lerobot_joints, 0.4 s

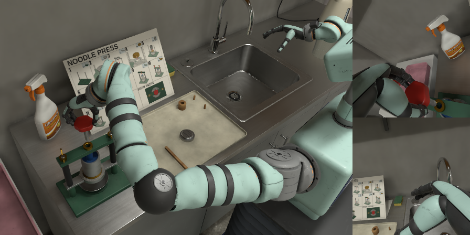R joints -15 92 36 136 -115 51 -98, 397 -272 344, 34 73 -60, 92 -40 3, 81, tips 13 -10 103, 18 89 104, 3 90 105. L joints 73 88 -52 94 102 -107 98, 510 465 319, 0 -1 -100, -75 -66 0, 43, tips 13 -12 104, 19 -67 106, 4 -68 105. Torso joints 340. Base. Camera -88 760 996, 47 -53 -71, -69 -72 8
{"right_j1.pos": -15.4, "right_j2.pos": 92.0, "right_j3.pos": 36.2, "right_j4.pos": 135.6, "right_j5.pos": -115.3, "right_j6.pos": 51.2, "right_j7.pos": -98.2, "right_grip.pos": 100, "right_thumb_x.pos": 12.6, "right_thumb_y.pos": -10.3, "right_thumb_z.pos": 103.3, "right_index_x.pos": 17.8, "right_index_y.pos": 89.0, "right_index_z.pos": 104.3, "right_middle_x.pos": 3.4, "right_middle_y.pos": 89.6, "right_middle_z.pos": 105.3, "left_j1.pos": 73.5, "left_j2.pos": 87.6, "left_j3.pos": -51.7, "left_j4.pos": 93.6, "left_j5.pos": 101.7, "left_j6.pos": -106.7, "left_j7.pos": 97.8, "left_grip.pos": 54, "left_thumb_x.pos": 12.8, "left_thumb_y.pos": -12.1, "left_thumb_z.pos": 104.5, "left_index_x.pos": 18.5, "left_index_y.pos": -67.3, "left_index_z.pos": 105.5, "left_middle_x.pos": 3.7, "left_middle_y.pos": -68.4, "left_middle_z.pos": 105.2, "t1.pos": 339.9, "forward.pos": 0.0, "left.pos": 0.0, "turn_left.pos": 0.0}

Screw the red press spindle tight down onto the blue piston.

{"right_j1.pos": -15.4, "right_j2.pos": 91.9, "right_j3.pos": 36.2, "right_j4.pos": 135.7, "right_j5.pos": -115.3, "right_j6.pos": 51.2, "right_j7.pos": -98.2, "right_grip.pos": 100, "right_thumb_x.pos": 12.6, "right_thumb_y.pos": -10.3, "right_thumb_z.pos": 103.3, "right_index_x.pos": 17.8, "right_index_y.pos": 89.0, "right_index_z.pos": 104.3, "right_middle_x.pos": 3.4, "right_middle_y.pos": 89.6, "right_middle_z.pos": 105.3, "left_j1.pos": 71.6, "left_j2.pos": 87.7, "left_j3.pos": -52.2, "left_j4.pos": 94.4, "left_j5.pos": 99.9, "left_j6.pos": -105.0, "left_j7.pos": 98.3, "left_grip.pos": 35, "left_thumb_x.pos": 14.5, "left_thumb_y.pos": -39.5, "left_thumb_z.pos": 97.5, "left_index_x.pos": 17.4, "left_index_y.pos": -49.9, "left_index_z.pos": 102.4, "left_middle_x.pos": 3.7, "left_middle_y.pos": -58.9, "left_middle_z.pos": 103.2, "t1.pos": 339.9, "forward.pos": 0.0, "left.pos": 0.0, "turn_left.pos": 0.0}
